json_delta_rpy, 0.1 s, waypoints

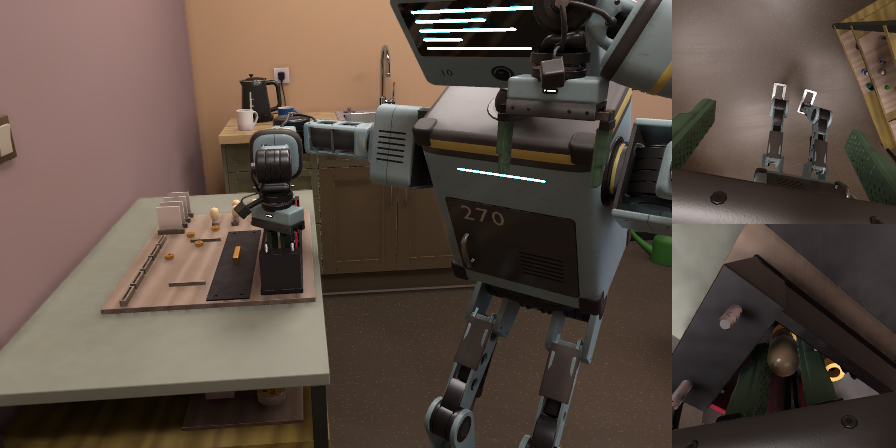R 357 -402 67, 0 0 -100, 5 -100 0, 23. L 401 161 353, 0 0 -100, 0 -100 0, 110. Base. Camera 1127 391 546, -73 -60 -34, -63 78 -3

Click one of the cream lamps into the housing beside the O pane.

{"right": {"position": {"x": 0.0, "y": -0.1, "z": -10.2}, "rotation": {"roll": -0.3, "pitch": 0.1, "yaw": -0.6}, "grip": 0.00}, "left": {"position": {"x": 0.0, "y": 0.0, "z": 0.5}, "rotation": {"roll": 0.0, "pitch": 0.1, "yaw": 0.0}}, "base": {"forward": -0.3, "left": 0.2, "turn_left": 0.0}}
